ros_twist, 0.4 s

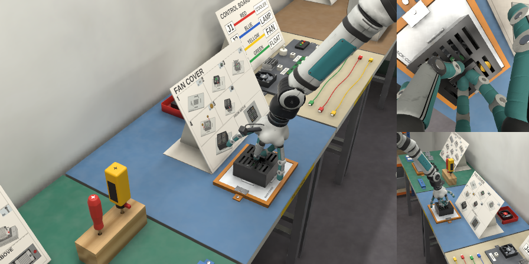R 521 327 81, 27 12 -96, 37 -93 -1, 6, tips 0 -10 145, 89 -29 145, 6 9 146, -6 9 145, -89 -29 145. Base. Camera -206 1064 922, 66 -46 -59, -58 -81 -1

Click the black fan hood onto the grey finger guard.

twist: {linear: {x: 0.001, y: 0.001, z: -0.012}, angular: {x: 0.00, y: 0.00, z: 0.00}}
gripper: {position: 0.018}
thumb: {thumb_x: 0.000, thumb_y: 0.000, thumb_z: 0.000}
index: {index_x: 0.000, index_y: 0.000, index_z: 0.000}
middle: {middle_x: 0.000, middle_y: 0.000, middle_z: 0.000}
ring: {ring_x: 0.000, ring_y: 0.000, ring_z: 0.000}
little: {little_x: 0.000, little_y: 0.000, little_z: 0.000}
cmd_vel: {linear: {x: 0.000, y: 0.000}, angular: {z: 0.000}}
